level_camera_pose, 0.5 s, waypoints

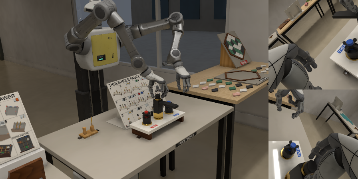R 110 515 1492, 0 100 0, 100 0 0, 38, tips 14 23 134, 26 77 135, 7 76 135, -11 45 66. L 281 546 1678, -1 100 0, -46 0 89, 46, tips 14 -20 134, 26 -82 136, 7 -82 135, -11 -44 71. Base. Camera 717, -2 30 95, 100 6 0
R528629623500600500600500500038t500500500i500500500m500500500r500500500 L570636669499600500454500589046t500500500i500500500m500500500r500500500 B500500500

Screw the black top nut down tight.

R528629624500600500595500530037t500501500i500501500r501498504 L570636670499600500454500589047
